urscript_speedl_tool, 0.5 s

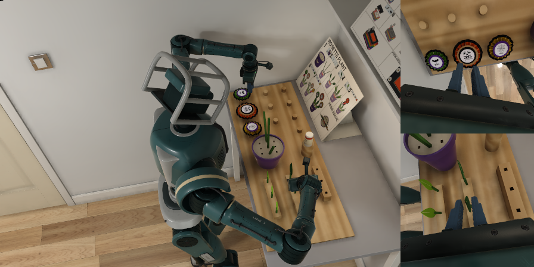R 238 1483 965, -8 79 61, 99 0 14, 18. L 88 1408 1441, 0 100 0, -29 0 -96, 18. Base. Camera 1609, -8 76 64, 99 10 0

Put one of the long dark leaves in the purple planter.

speedl(in_tool([0.000, 0.000, 0.001, 0.00, 0.00, 0.00]), a=5) # right
rq_move(255) # right
speedl(in_tool([0.000, 0.000, 0.000, 0.00, 0.00, 0.00]), a=5) # left
rq_move(213) # left
set_base([0.000, 0.000, 0.000])
